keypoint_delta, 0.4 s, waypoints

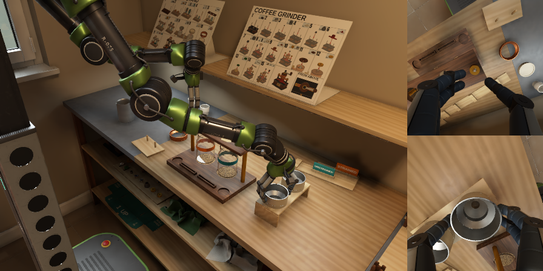R 246 713 800, 0 100 1, -96 0 -26, 74, tips 0 -45 145, 12 46 147, -12 46 146. L -42 554 1157, 0 100 0, -20 0 98, 34, tips 0 26 146, 12 -25 147, -12 -25 147. Base. Camera 1623, 0 52 85, 100 0 0

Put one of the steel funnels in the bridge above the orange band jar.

R499455502485501497514501504t500512499i500490500m500490500 L475500528500501505502501496t500500500i500500500m500500500 B500499500
